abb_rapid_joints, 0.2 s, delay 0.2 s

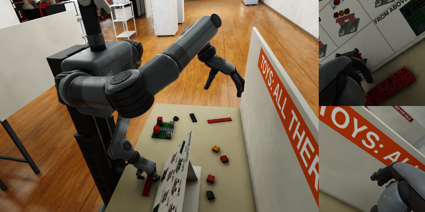R joints 94 42 -63 95 -114 91 -109, 537 50 1238, 0 0 -100, 100 0 0, 96, tips 17 -13 122, 29 106 123, 6 107 125, -18 107 121. L joints -14 1 -76 83 -51 -79 95, 242 -109 771, -1 -1 -100, -97 -23 1, 24, tips 17 -18 108, 26 -74 109, 6 -44 75, -13 -40 66. Torso joints 766. Base. Camera 590 -631 1606, -36 76 -55, 92 37 -9
T_ROB_R: MoveAbsJ [94.0,41.9,-62.6,94.9,-113.5,90.6,-109.4], vmax, fine, tool0;
T_ROB_R: g_MoveTo 96.0;
T_ROB_R: Set_thumb [16.8,-12.7,121.9];
T_ROB_R: Set_index [29.1,106.0,123.5];
T_ROB_R: Set_middle [5.6,107.0,124.6];
T_ROB_R: Set_ring [-18.0,106.8,121.1];
T_ROB_L: MoveAbsJ [-14.5,0.6,-76.1,82.6,-50.7,-79.1,95.2], vmax, fine, tool0;
T_ROB_L: g_MoveTo 24.0;
T_ROB_L: Set_thumb [17.3,-18.3,107.7];
T_ROB_L: Set_index [26.4,-73.8,109.1];
T_ROB_L: Set_middle [5.6,-43.7,74.7];
T_ROB_L: Set_ring [-13.1,-40.1,66.3];
Set_torso [766.1];
Set_base [0.0,0.0,0.0];

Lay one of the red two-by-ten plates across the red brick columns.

T_ROB_L: MoveAbsJ [-13.8,0.2,-75.6,79.7,-50.5,-77.2,97.0], vmax, fine, tool0;
T_ROB_L: g_MoveTo 18.7;
T_ROB_L: Set_thumb [17.3,-21.0,107.2];
T_ROB_L: Set_index [26.4,-70.2,108.2];
T_ROB_L: Set_middle [5.6,-43.7,73.7];
T_ROB_L: Set_ring [-13.3,-39.8,66.1];
Set_base [-0.1,0.0,0.0];
